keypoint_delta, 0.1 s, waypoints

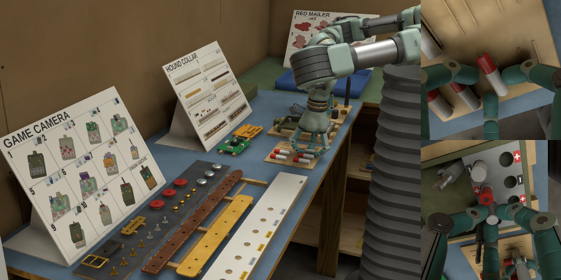R 353 596 1630, 1 100 -1, 36 -1 -93, 11, tips 0 -12 147, 13 7 147, -12 7 147. L 302 655 1467, -8 100 3, 37 0 93, 28, tips 0 22 133, 20 -11 133, -19 -11 133. Base. Camera 663, 0 38 92, 100 0 0

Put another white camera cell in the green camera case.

R501501499497499508501500498t500496499i503502499m497502499 L500500500497501493503500507t500496500i496502500m505503500 B500500500
